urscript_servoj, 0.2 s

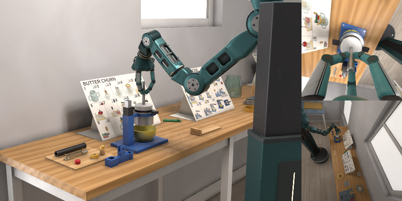R joints -50 40 97 -20 -100 -162, 444 363 243, 3 -3 -100, -93 -36 -2, 8, tips 0 -15 152, 10 6 153, -9 5 152. Torso joints 768. Base. Camera -1232 725 567, 95 -22 -21, -23 -97 0
servoj([-0.8662, 0.7014, 1.6966, -0.3482, -1.7459, -2.8346])
rq_move(242)
set_thumb([0.000, -0.015, 0.152])
set_index([0.010, 0.006, 0.153])
set_middle([-0.009, 0.005, 0.152])
set_torso([0.768])
set_base([0.000, 0.000, 0.0000])

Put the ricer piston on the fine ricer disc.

servoj([-0.8649, 0.6824, 1.6932, -0.3460, -1.7245, -2.8276])
rq_move(255)
set_thumb([-0.001, 0.001, 0.143])
set_index([-0.013, -0.005, 0.137])
set_middle([0.007, -0.006, 0.141])
set_base([0.000, 0.000, 0.0002])
